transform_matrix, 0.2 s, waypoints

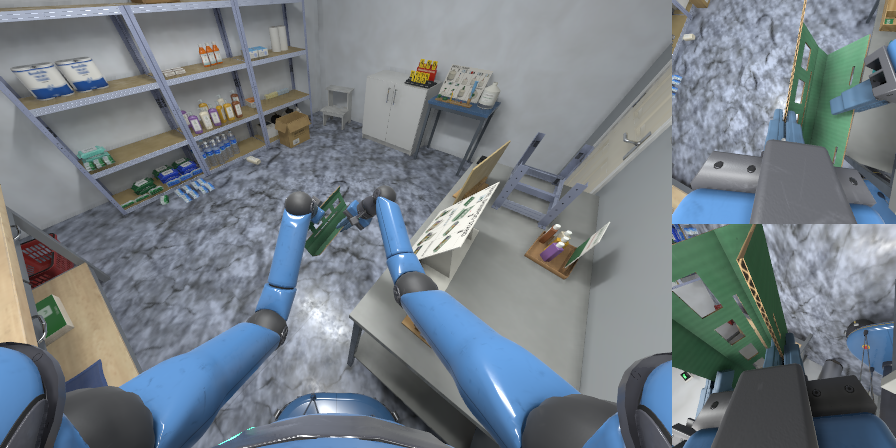R 695 -12 950, 11 61 -78, -38 -70 -60, 7. L 700 83 1021, 65 -10 -76, -51 -79 -33, 6. Base. Camera 110 1 1601, 68 1 -74, 1 -100 0
right matrix: 0.917 -0.383 0.111 0.695 -0.366 -0.699 0.614 -0.012 -0.158 -0.604 -0.781 0.950; gripper: 0.007
left matrix: 0.569 -0.509 0.646 0.700 -0.599 -0.795 -0.100 0.083 0.564 -0.330 -0.757 1.021; gripper: 0.006
base: 0.000 0.000 0.000

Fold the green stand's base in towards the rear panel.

right matrix: 0.916 -0.391 0.085 0.683 -0.359 -0.708 0.608 -0.022 -0.178 -0.587 -0.789 0.961; gripper: 0.000
left matrix: 0.572 -0.491 0.657 0.710 -0.613 -0.788 -0.054 0.092 0.544 -0.372 -0.752 1.003; gripper: 0.000
